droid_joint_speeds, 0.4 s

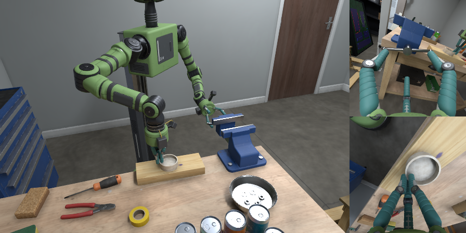R joints 54 85 -69 97 -95 76 -103, 388 -483 943, 0 0 -100, 90 43 0, 5. L joints 10 25 -61 99 84 16 167, 449 -68 927, 71 -70 0, -47 -47 75, 90. Torso joints 809. Camera 817 -1022 1519, -47 73 -49, 86 52 -5

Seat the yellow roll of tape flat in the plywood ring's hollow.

[0.01, 0.01, 0.01, 0.01, 0.01, 0.02, 0.00, 0.78, 0.00, 0.00, 0.00, 0.00, 0.00, 0.00, 0.00, 0.11, 0.000]
